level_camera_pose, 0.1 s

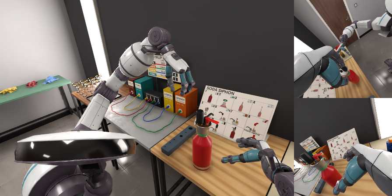R 297 505 483, -56 50 66, 76 -1 65, 110, tips 22 -7 154, 30 123 155, 6 123 155. L 108 292 665, 0 100 -1, -64 1 77, 41, tips 22 -27 153, 30 -88 155, 6 -89 154. Base. Camera 1577, -5 43 90, 99 11 0
R574626371444550566576499565110t500500500i500500500m500500500 L527573416500600499436501577041t500500500i500500500m500500500 B500500500

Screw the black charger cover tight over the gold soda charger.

done
